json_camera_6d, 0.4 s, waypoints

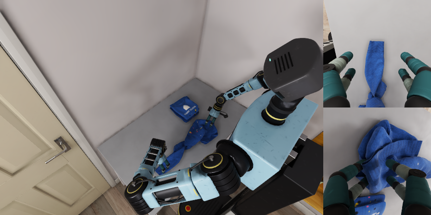R 358 115 1317, -24 79 56, -48 41 -77, 32, tips 19 -25 132, 19 23 132, -19 27 131, -19 -20 132. L -16 335 1051, 2 65 76, -72 -52 46, 88, tips 19 51 131, 19 -52 131, -19 -52 131, -19 52 131. Base. Camera 1146, -2 -65 -76
{"right": {"position": [0.358, 0.115, 1.317], "rotation": [0.843, 0.455, -0.286, -0.483, 0.408, -0.774], "gripper": 0.032, "thumb": [0.019, -0.025, 0.132], "index": [0.019, 0.023, 0.132], "middle": [-0.019, 0.027, 0.131], "ring": [-0.019, -0.020, 0.132]}, "left": {"position": [-0.016, 0.335, 1.051], "rotation": [-0.695, 0.556, -0.456, -0.719, -0.522, 0.459], "gripper": 0.088, "thumb": [0.019, 0.051, 0.131], "index": [0.019, -0.052, 0.131], "middle": [-0.019, -0.052, 0.131], "ring": [-0.019, 0.052, 0.131]}, "base": [0.000, 0.000, 0.000]}

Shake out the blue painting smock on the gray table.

{"right": {"position": [0.358, 0.115, 1.317], "rotation": [0.843, 0.455, -0.287, -0.484, 0.409, -0.774], "gripper": 0.066, "thumb": [0.019, -0.041, 0.131], "index": [0.019, 0.042, 0.131], "middle": [-0.019, 0.041, 0.131], "ring": [-0.019, -0.041, 0.131]}, "left": {"position": [-0.014, 0.344, 1.064], "rotation": [-0.695, 0.556, -0.456, -0.719, -0.522, 0.459], "gripper": 0.054, "thumb": [0.019, 0.033, 0.131], "index": [0.019, -0.035, 0.131], "middle": [-0.019, -0.035, 0.131], "ring": [-0.019, 0.035, 0.131]}, "base": [0.000, 0.000, 0.000]}
